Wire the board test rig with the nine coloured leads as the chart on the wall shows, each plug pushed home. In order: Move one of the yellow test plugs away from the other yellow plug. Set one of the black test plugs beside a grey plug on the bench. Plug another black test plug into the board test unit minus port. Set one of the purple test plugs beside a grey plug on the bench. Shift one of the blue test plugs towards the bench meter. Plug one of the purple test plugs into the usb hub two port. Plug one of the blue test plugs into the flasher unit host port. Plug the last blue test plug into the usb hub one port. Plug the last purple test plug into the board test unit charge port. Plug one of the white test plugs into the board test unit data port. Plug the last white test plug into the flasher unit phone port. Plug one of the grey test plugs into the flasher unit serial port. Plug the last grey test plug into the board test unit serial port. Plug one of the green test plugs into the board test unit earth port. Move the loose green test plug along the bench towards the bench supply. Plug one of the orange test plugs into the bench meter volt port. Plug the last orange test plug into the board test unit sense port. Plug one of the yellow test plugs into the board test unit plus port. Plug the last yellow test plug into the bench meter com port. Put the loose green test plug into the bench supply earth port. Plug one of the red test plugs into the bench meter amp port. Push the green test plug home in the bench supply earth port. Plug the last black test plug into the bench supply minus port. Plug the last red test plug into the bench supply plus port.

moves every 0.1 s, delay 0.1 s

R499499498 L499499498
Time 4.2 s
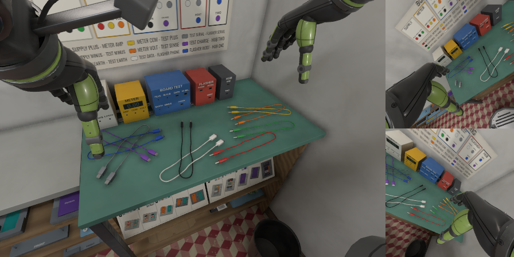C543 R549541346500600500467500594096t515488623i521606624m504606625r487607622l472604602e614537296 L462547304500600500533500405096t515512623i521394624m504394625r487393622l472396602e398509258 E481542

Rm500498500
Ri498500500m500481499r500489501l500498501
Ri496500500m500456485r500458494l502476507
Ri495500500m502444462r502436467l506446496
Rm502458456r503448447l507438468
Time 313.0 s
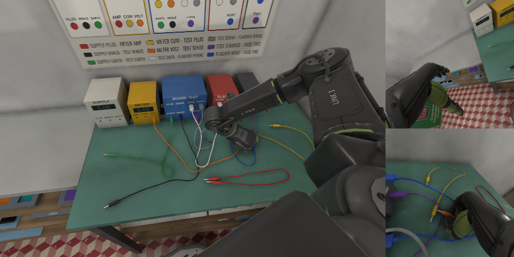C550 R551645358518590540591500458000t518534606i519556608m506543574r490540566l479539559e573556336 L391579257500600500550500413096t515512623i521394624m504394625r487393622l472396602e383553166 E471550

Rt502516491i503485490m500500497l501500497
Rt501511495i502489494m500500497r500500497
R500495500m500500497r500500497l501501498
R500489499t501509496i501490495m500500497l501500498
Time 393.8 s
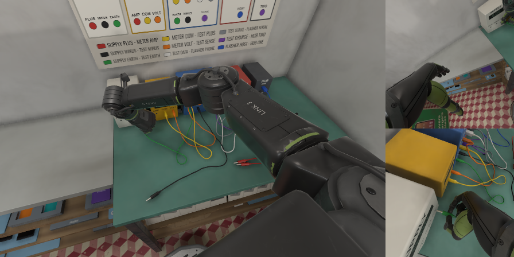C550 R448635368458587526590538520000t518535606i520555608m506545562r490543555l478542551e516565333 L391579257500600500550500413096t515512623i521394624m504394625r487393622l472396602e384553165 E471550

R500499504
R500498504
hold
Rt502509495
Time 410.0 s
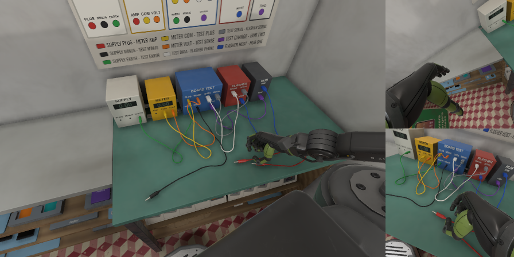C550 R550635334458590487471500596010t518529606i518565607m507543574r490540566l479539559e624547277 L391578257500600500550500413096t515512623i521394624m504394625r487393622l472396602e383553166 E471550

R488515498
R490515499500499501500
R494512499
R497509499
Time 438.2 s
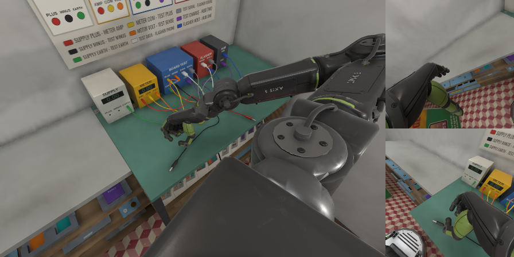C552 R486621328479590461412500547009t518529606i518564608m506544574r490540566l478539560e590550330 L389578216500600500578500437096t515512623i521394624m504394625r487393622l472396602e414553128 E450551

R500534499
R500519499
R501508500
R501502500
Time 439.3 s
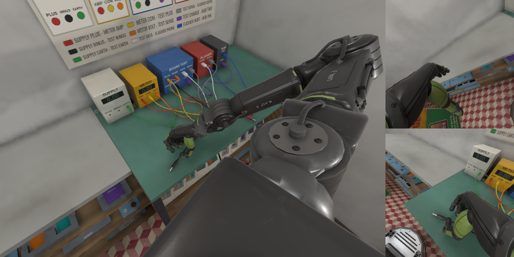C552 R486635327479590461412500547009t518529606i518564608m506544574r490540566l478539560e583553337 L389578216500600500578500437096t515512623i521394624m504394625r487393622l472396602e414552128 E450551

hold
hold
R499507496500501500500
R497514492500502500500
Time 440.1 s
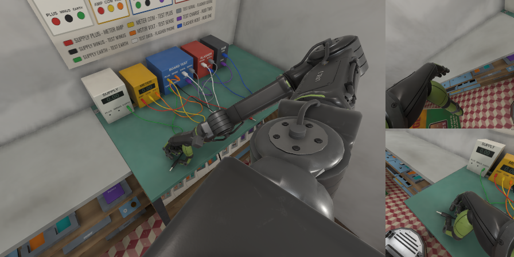C552 R485642324479590461413500549009t518529606i518564608m506544574r490540566l478539560e579555340 L389578216500600500578500437096t515512623i521394624m504394625r487393622l472396602e414552128 E450551

R500507499
R500505499501500500500
R500502500
Ri499501500
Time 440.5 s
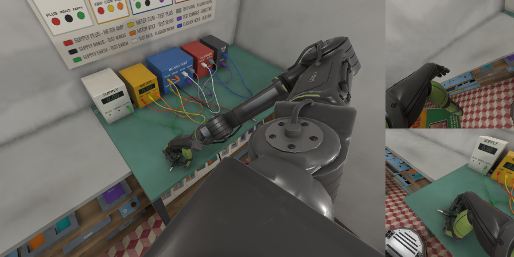C552 R484645324479590462413500548009t518529606i518564608m506544574r490540566l478539560e577557341 L389578216500600500578500437096t515512623i521394624m504394625r487393622l472396602e414553128 E450551

Re501502498
hold
hold
Rt499504500i500496500
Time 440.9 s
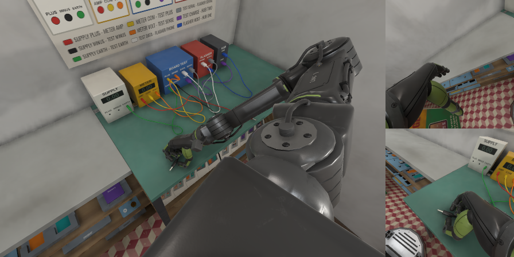C552 R484644324479590462413500549009t518530606i518564608m506544574r490540566l478539560e577557341 L389578216500600500578500437096t515512623i521394624m504394625r487393622l472396602e414552128 E450551

Rt500505500
Ri501495500
Ri501495500
Ri501495500
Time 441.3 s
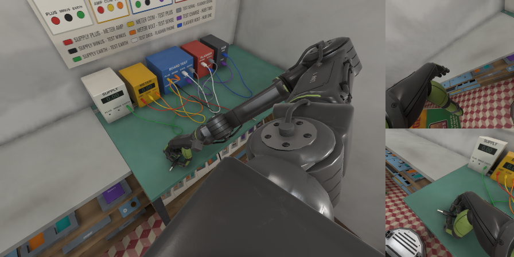C552 R484644324479590462413500549003t518534606i518561608m506543574r490540566l478539560e577557341 L389578216500600500578500437096t515512623i521394624m504394625r487393622l472396602e414552128 E450551

Rt499501500i500495500
Rt500497500i499500500
Rt500505497i501494496m500500499r500500498l501501499
Rt502513493i503488492m500500497r500500497l501500497
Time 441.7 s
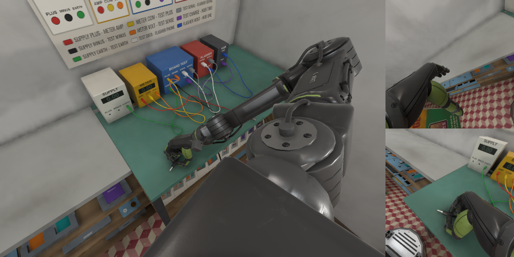C552 R484644324479590462413500549002t518533606i518557608m506543574r490540566l478539560e577557341 L389578216500600500578500437096t515512623i521394624m504394625r487393622l472396602e414552128 E450551

Rt502520489i504482488
Rt502516491i504485490m500500497r500500497l501500497
R500496500t501513493i503487493m500500497r500500497l501501497
R499490500t500509496i502490495m500500497
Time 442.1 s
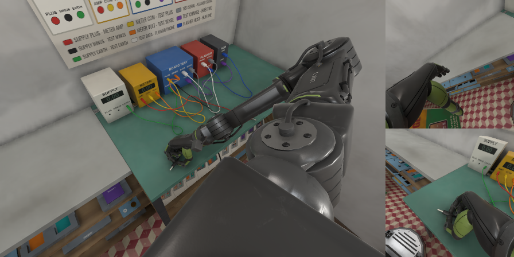C552 R485644324479590462413500549000t518536605i519556607m506543570r490540563l479539556e577557341 L389578216500600500578500437096t515512623i521394624m504394625r487393622l472396602e414552128 E450551

R495478503501503502500t500507497i502492496m500500497r500500497l500500498
R489467508503506503500m500500497r500500497l500500498
R483466513504512499500m500500497l500500498
R479471515503518494500t501508496m500500497r500501497l500501498
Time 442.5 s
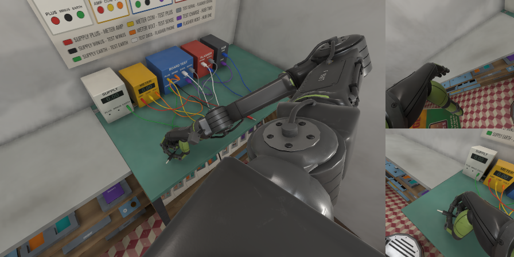C552 R481634326474591466416497555000t518536606i520556607m506543566r490540559l479540553e580554339 L389578216500600500578500437096t515512623i521394624m504394625r487393622l472396602e414552128 E450551

R479481515501521490500t501509495i501490494
R480491515499521488500t501511494i501489493m500501498e469515518
R481496514497521487500t502513492i501487491r499501499l500501499e463515520
R482499513495522487500t502515491i500485490m500501499e459514519
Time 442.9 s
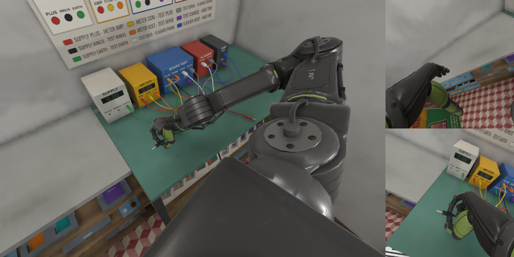C552 R472627333480594474438508578000t518536606i520556607m506544563r491541557l479541552e572557345 L389578216500600500578500437096t515512623i521394624m504394625r487393622l472396602e414552128 E450551

R482498514495522489500t503517490i504484489r499502499
R482498514494523490500t503519488i504482487l500501500
R480498514495524493500t503517490i504484489
R480498514497524496500t502518488i504482487
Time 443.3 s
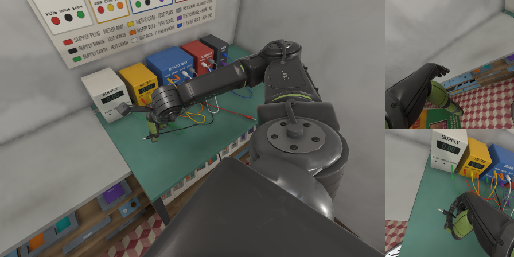C552 R464627339486595471471524593000t518536605i519555607m506545563r490542556l478542551e554563351 L389578216500600500578500437096t515512623i521394624m504394625r487393622l472396602e414552128 E450551

R480498515500525498500t502517489i504483488
R481499514504525500500t502513492i503486491m500501499r500501499l500500499
R482499513508524502500t502515491i503485490
R483498512511523503500t502517489i504483488
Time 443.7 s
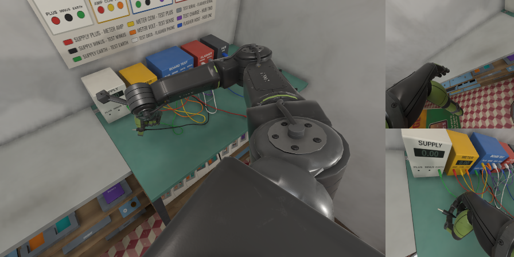C552 R455627346478596480508522597000t518536605i519555607m506545562r490543556l478542551e539566354 L389578216500600500578500437096t515512623i521394624m504394625r487393622l472396602e414552128 E450551

R484498511513521502500
R485499511515520501500e462507496
R485500510517519500500t502518488i504482487m500500501l501500501e458501495
R485500510518519499500e454494493
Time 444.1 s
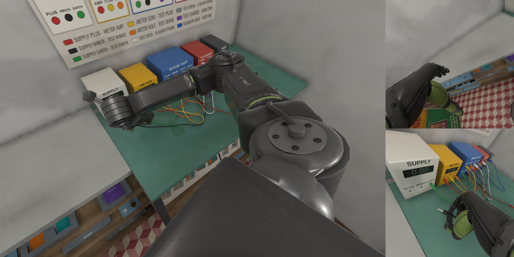C552 R447626352473596508538503592000t518536605i519556607m506546562r490543555l478542550e523570353 L389578216500600500578500437096t515512623i521394624m504394625r487393622l472396602e415552128 E450551

R485499510518518498500e450491489
R485498510518517496500t502516490i503484489e450492485
R484501511518517494500t502513493i503487492m500500499e447493479
R483504512516517494500t501508495i502490494l500500499e448495474
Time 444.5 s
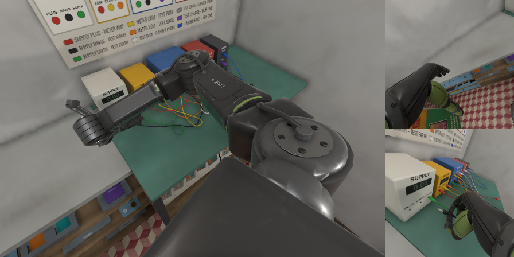C552 R440626358484590540561477576000t518537605i519556607m506546563r490543555l478542551e502567348 L389578216500600500578500437096t515512623i521394624m504394625r487393622l472396602e415552128 E450551

R485510514511513495500t501508496i502491495e456497474
R488517514506508497500t501510494i502489493e467501477
R492515512503504499500t502513492i501487491l500500501e481505484
R496511507t502515491i501485490m500500501
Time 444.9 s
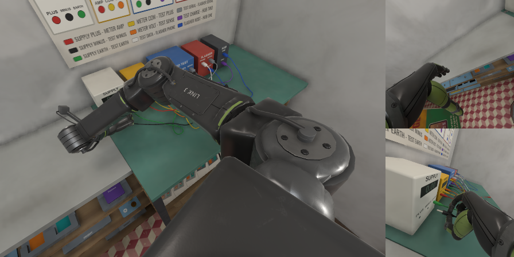C552 R434632365498583555571462560000t518536606i521555608m506546562r490543555l478542550e484566337 L389578216500600500578500437096t515512623i521394624m504394625r487393622l472396602e415552128 E450551

R499506503i502486490
Rt501510495i502490494m501500500l501500500
Rt501507497i502492496
R501499500
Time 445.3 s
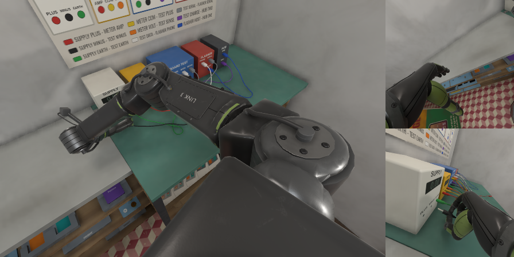C552 R433634366499583555571462559000t518536605i519555607m507545562r490543555l478542551e481568335 L389578216500600500578500437096t515512623i521394624m504394625r487393622l472396602e415552128 E450551

Rt501508496
hold
hold
R503500500
hold
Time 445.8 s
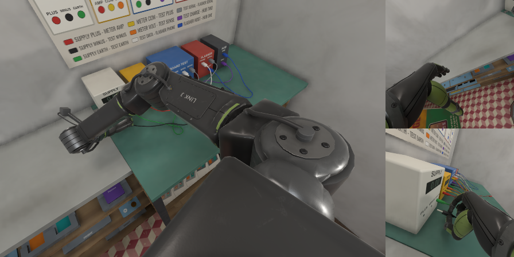C552 R433634366498583555571462559000t518536606i520555608m507545562r490543555l478542551e481568335 L389578216500600500578500437096t515512623i521394624m504394625r487393622l472396602e415552128 E450551

hold
R501499500
hold
R501499501499501500500
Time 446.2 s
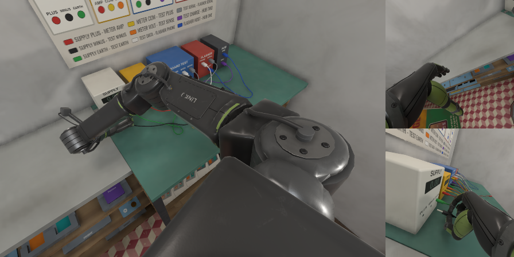C552 R433634366498583555571462559000t518536606i520555608m507545562r490543555l478542551e482568335 L389578216500600500578500437096t515512623i521394624m504394625r487393622l472396602e415552128 E450551

R501500505497504499500
R501501507496506498500
R501502508496507498500
R501501508496506498500
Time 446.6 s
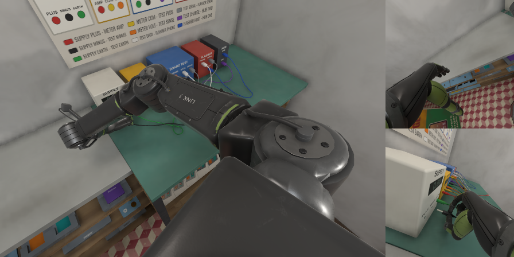C552 R433635368504586551574463556000t518536606i520555608m507545562r490543555l478542551e480569334 L389578216500600500578500437096t515512623i521394624m504394625r487393622l472396602e415552128 E450551

R499500506
R498499504
hold
hold
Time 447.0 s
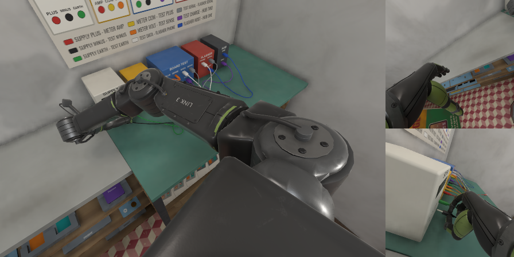C552 R433635371507587549576463554000t518536606i520555608m507545562r490543555l478542551e478570331 L389578216500600500578500437096t515512623i521394624m504394625r487393622l472396602e415552128 E450551

hold
R501499501
R501499502500501500500
R500500502t502508496i500492495m499500501
R498499503
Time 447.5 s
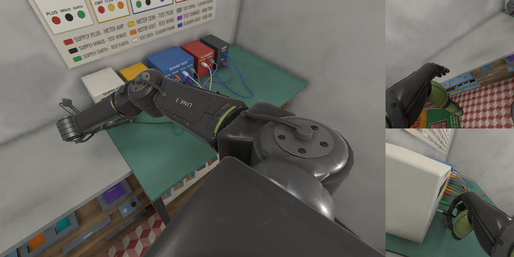C552 R433635371508587549576463554000t518536606i520555608m507545562r490543555l478542551e478570331 L389578216500600500578500437096t515512623i521394624m504394625r487393622l472396602e415552128 E450551

R498498503
R499496502
R499495502t503510495i502490494
R499495502t503513493i502488492
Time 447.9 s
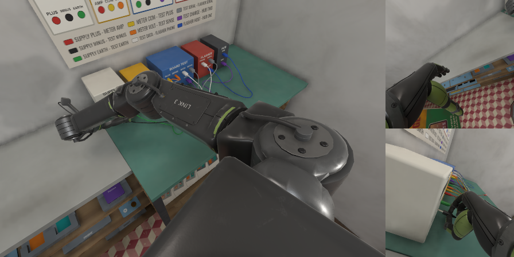C552 R431635372508587549576463554000t518536606i519555608m506546563r490543555l478542551e477570330 L389578216500600500578500437096t515512623i521394624m504394625r487393622l472396602e415552128 E450551

R498497503t503515492i501486490
R499498502t503517491i498483487
Rt504516491i501485489
Rt505516490
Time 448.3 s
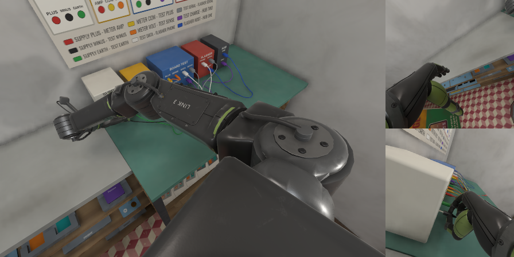C552 R431634372508587549576463554000t517536606i519555608m506546563r490543555l478542551e477570329 L389578216500600500578500437096t515512623i521394624m504394625r487393622l472396602e415552128 E450551

Rt505518489i503483488
Rt505519488i504483487
R502498501499500499500
R502497501498500498500
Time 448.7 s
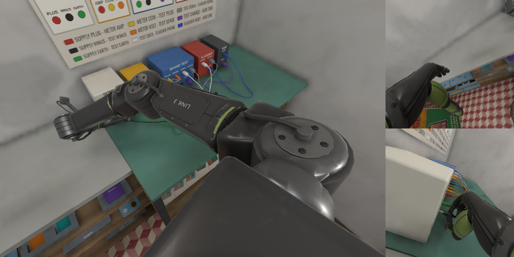C552 R431634372508587549575463554000t517536606i519555607m506546563r490543555l478542551e477570330 L389578216500600500578500437096t515512623i521394624m504394625r487393622l472396602e415552128 E450551

R501497502499500499500
R500497504
R500498505
R499498505
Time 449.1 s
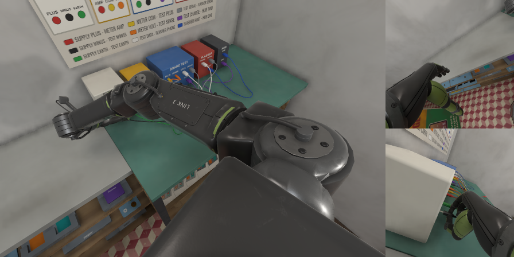C552 R430634373509588547574463555000t517536606i519555607m506546563r490543555l478542551e476570329 L389578216500600500578500437096t515512623i521394624m504394625r487393622l472396602e415552128 E450551

R498498506
R498498507
R499498505
R498498506
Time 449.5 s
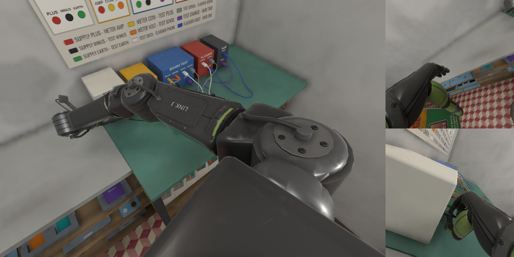C552 R429634374509588547574463555000t517536606i519555607m506546563r490543555l478542551e475570328 L389578217500600500578500437096t515512623i521394624m504394625r487393622l472396602e415552129 E450551

R498498507
R497498507
R496498508
R496498508
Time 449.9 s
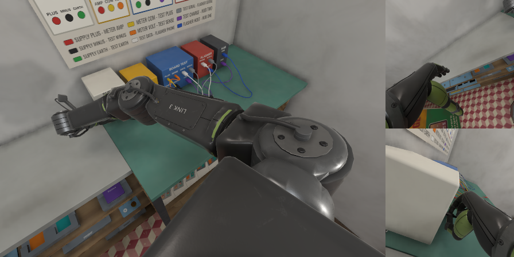C552 R428634375509588547574463555000t516536606i519555608m506546563r490543555l478542551e473571327 L389578217500600500578500437096t515512623i521394624m504394625r487393622l472396602e414552129 E450551

R498498506
Rt504519488
R500498504
R502498502
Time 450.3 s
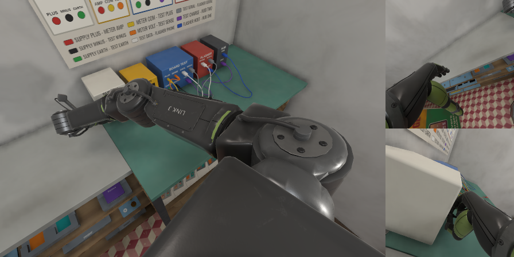C552 R427634376509588547575463555000t516536605i519555608m506546563r490543555l478542551e472572326 L389578217500600500578500437096t515512623i521394624m504394625r487393622l472396602e414552129 E450551

R503498501
R504498500
R503498501
R501498502
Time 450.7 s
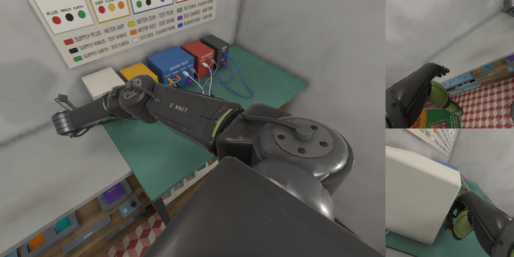C552 R429634375509588548575463555000t517536606i519555608m506546563r490543555l478542551e474571327 L389578217500600500578500437096t515512623i521394624m504394625r487393622l472396602e415552128 E450551

hold
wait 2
Rt503516491i503486490
Rt501506497i501494497
Rt500499500i500501500
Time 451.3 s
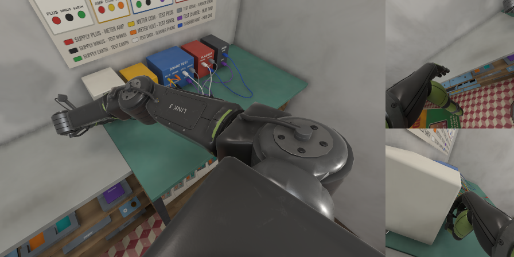C552 R428634375509588547575463555000t516536606i519555608m506546563r490543555l478542551e474571326 L389578217500600500578500437096t515512623i521394624m504394625r487393622l472396602e415552128 E450551

R502498503t500497500i499503500
Rt500495500i499505500
Rt501493501i499508500m500500503r500499502l500499501
Rt502494502i499506500m500498507r500498506l501498505
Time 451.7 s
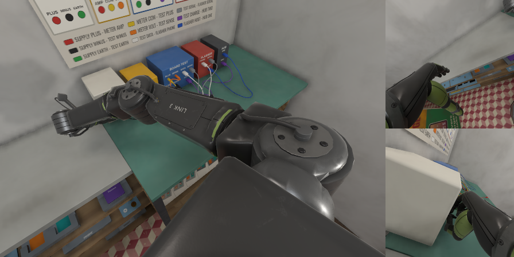C552 R428634375509587548575463555004t516533606i518558608m506546563r490543555l478542551e474571326 L389578217500600500578500437096t515512623i521394624m504394625r487393622l472396602e415552128 E450551

Rt502497501m500498507r500496506l500498504
Rt501502500m500499507r500498506l501498506
R502500498502497502500m500500505r500500504l500500503
R503501498505494504500m500500502r500501503l500500503
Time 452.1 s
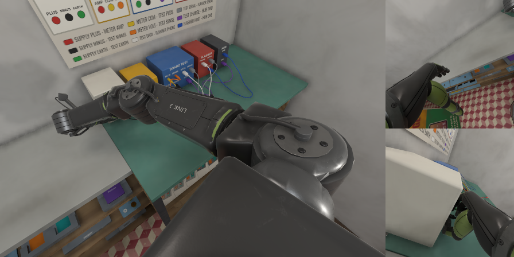C552 R428634376509588548575463555011t518528607i518564608m506543570r490540562l478540555e474571326 L389578216500600500578500437096t515512623i521394624m504394625r487393622l472396602e415552128 E450551

R505502498506492505500i500499500m500500502r500500502l500500502
R505501498505493504500r500500502
R503500498503496503500
Rr500500501l501500501
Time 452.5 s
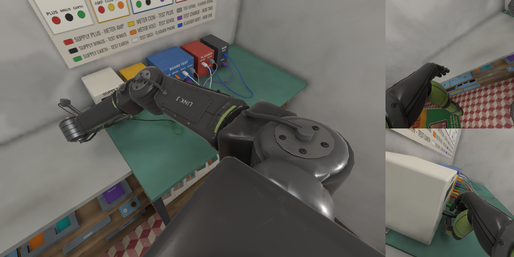C552 R429635375498584554571463559008t518530607i518564608m506543574r490540565l478540559e479569332 L389578216500600500578500437096t515512623i521394624m504394625r487393622l472396602e415552128 E450551

hold
hold
Rt500499500i500501500
hold
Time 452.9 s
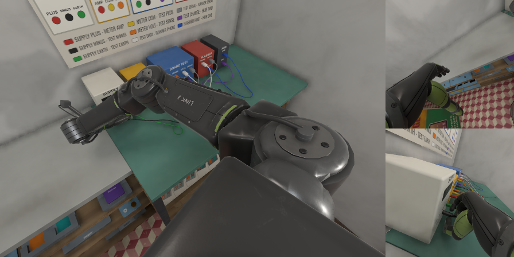C552 R429635375497583555571463560009t517530607i518564608m506543574r490540566l479539560e480569333 L389578216500600500578500437096t515512623i521394624m504394625r487393622l472396602e415552128 E450551

hold
R502494497
R502487493
R507477489
R515469485
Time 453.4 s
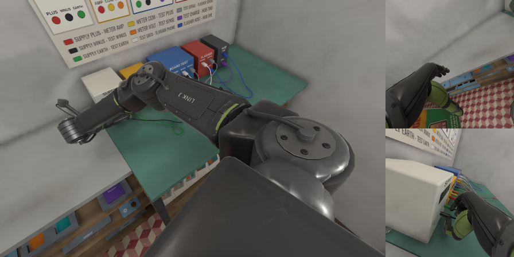C552 R429631372497583555571463560009t517530607i518565608m506543574r490540566l479539560e480567334 L389578216500600500578500437096t515512623i521394624m504394625r487393622l472396602e415552128 E450551

R525470487497507502500e513469515
R533477492494514505500e512466513
R535487498491519507500e515473512 Le499499501
R533496502489521508500e519484512
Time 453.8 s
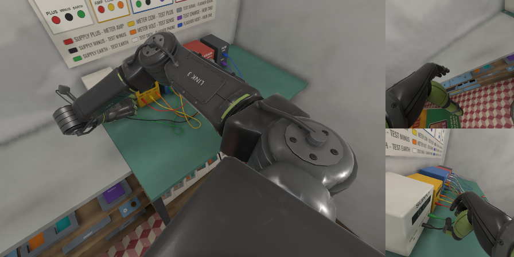C552 R441620368499586551580470552009t517530607i518565608m506543574r490540566l479539560e486554341 L389578216500600500578500437096t515512623i521394624m504394625r487393622l472396602e415552128 E450551

R531500504489522510500e522489513
R531502504489522511500e528493515
R531501504490521512500e533497516
R532501504491521513500e538499516
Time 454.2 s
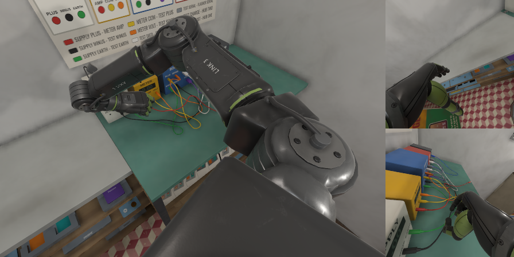C552 R454621369499593536596491526009t517530607i518565608m506543574r490540566l479539560e496549347 L389578216500600500578500437096t515512623i521394624m504394625r487393622l472396602e415553128 E450551

R533501504493521513500e539499514
R533500504494521513500e541499512
R533501504495522513500
R535501504496522513500
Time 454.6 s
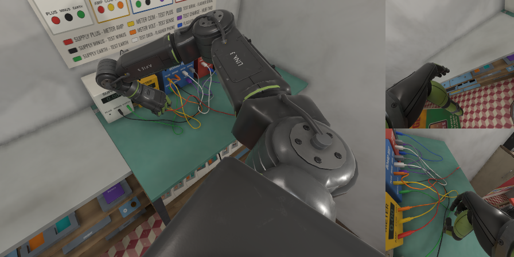C552 R467621370490596528599512494009t517530607i518565608m506543574r490540566l479539560e514548353 L389578216500600500578500437096t515512623i521394624m504394625r487393622l472396602e415553128 E450551

R537502504497523511500
R537502505499524510500
R537502505500524508500
R538501504500524505500
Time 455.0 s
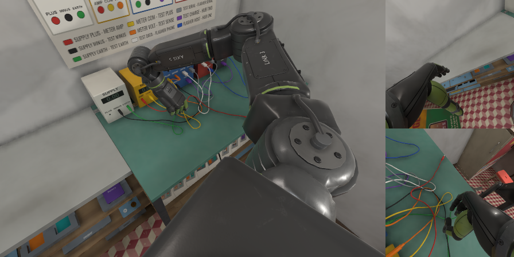C552 R483623372484594530587527459009t517530607i518565608m506543574r490540566l479539560e534549355 L389578216500600500578500437096t515512623i521394624m504394625r487393622l472396602e415552128 E450551

R539501504501525503500
R538502504501526501500
R537502504500526498500
R536501504499525496500
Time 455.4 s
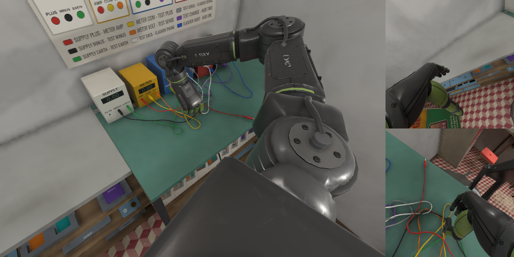C552 R500624375494593535564531429009t517530607i518565608m506543574r490540566l479539560e550551353 L389578216500600500578500437096t515512623i521394624m504394625r487393622l472396602e414552128 E450551

R536501505498525495500
R535502505497525494500
R535502504496524493500
R534501504495524493500
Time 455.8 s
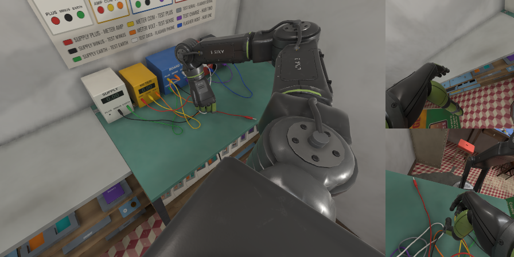C552 R516625377514594530534524409009t517530607i518565608m506543574r490540566l479539560e558552351 L389578216500600500578500437096t515512623i521394624m504394625r487393622l472396602e414552128 E450551

R534501504494524493500
R534501504493523493500
R534501504492523493500
R534501505492523494500
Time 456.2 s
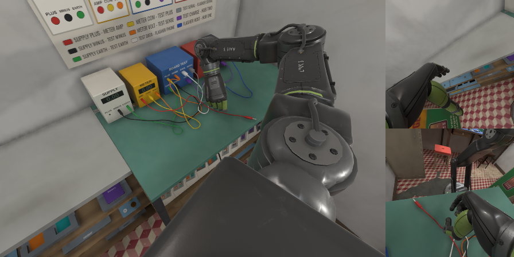C552 R532626379533594511501512401009t517530607i518565608m506543574r490540566l479539560e562553349 L389578216500600500578500437096t515512623i521394624m504394625r487393622l472396602e414552128 E450551

R535502505492524495500
R536503505493524495500
R533508504495521496500
R527515503496518498500
